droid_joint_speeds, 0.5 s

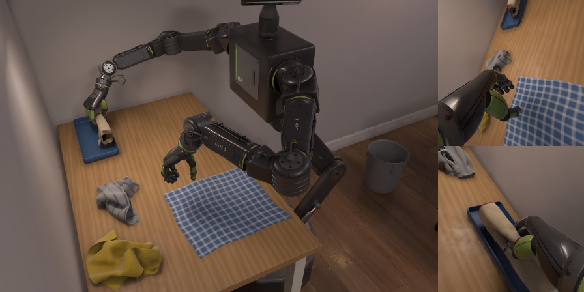R joints 63 59 -69 68 101 -48 -32, 577 -390 858, 0 7 -100, 87 50 4, 0, tips 19 45 121, 21 69 124, 3 47 126, -12 53 122, -28 54 109. L joints 71 54 -79 124 66 -68 26, 400 141 906, -12 13 -98, -71 68 17, 44, tips 15 -17 124, 21 -77 126, 4 -76 125, -13 -77 121, -27 -79 109. Torso joints 411. Base. Camera 635 978 1672, -31 -73 -60, -91 42 -4

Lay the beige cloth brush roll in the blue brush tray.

[0.01, -0.10, 0.00, -0.17, 0.01, -0.05, -0.07, 1.00, 0.000, 0.000, 0.000, 0.000, 0.000, 0.000, 0.000, 0.000, 0.000, 0.000, 0.000, 0.000, 0.000, 0.000, 0.000, 0.00, 0.00, 0.00, 0.00, 0.00, 0.00, 0.00, 0.54, 0.000, 0.000, 0.000, 0.000, 0.000, 0.000, 0.000, 0.000, 0.000, 0.000, 0.000, 0.000, 0.000, 0.000, 0.000, 0.000, 0.000, 0.000, 0.000]
